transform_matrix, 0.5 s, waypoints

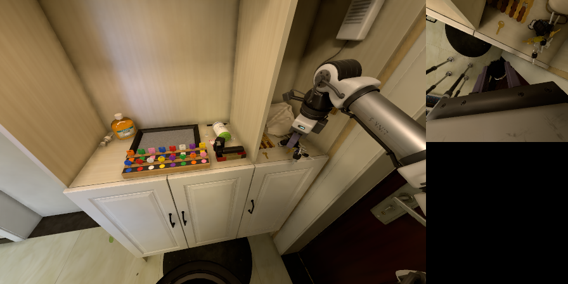R 576 -372 161, 20 -6 -98, 55 -82 16, 33. Base. Head -12 38. Camera 254 -18 460, 77 -17 -61, -21 -98 0
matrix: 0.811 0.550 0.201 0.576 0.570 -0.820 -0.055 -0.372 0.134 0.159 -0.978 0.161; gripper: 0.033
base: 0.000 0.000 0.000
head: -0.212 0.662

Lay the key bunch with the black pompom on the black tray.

matrix: 0.793 0.552 0.259 0.577 0.582 -0.811 -0.053 -0.252 0.182 0.193 -0.964 0.184; gripper: 0.000
head: -0.213 0.662
